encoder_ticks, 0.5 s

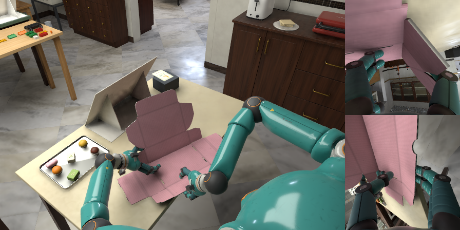R joints 109 22 -97 117 -139 92 126, 428 58 44, 64 4 -77, -77 0 -64, 40, tips 0 -28 145, 12 29 147, -12 30 148. L joints 69 51 -48 68 -57 55 -2, 612 113 36, 14 -83 -53, 97 1 23, 81, tips 0 50 146, 12 -48 147, -12 -48 146. Torso joints 413. Base. Camera -60 413 897, 65 -40 -64, -51 -86 1
3284,2304,943,3383,465,3090,3478,40,0,-28,145,12,29,147,-12,30,148,2834,2627,1505,2825,1399,2678,2028,81,0,50,146,12,-48,147,-12,-48,146,413,0,0,2048

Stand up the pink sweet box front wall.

3287,2467,1074,3299,705,2856,3240,26,0,-27,145,12,26,146,-12,24,146,2823,2623,1504,2828,1386,2657,2012,82,0,50,145,12,-52,148,-12,-48,146,412,0,0,2048
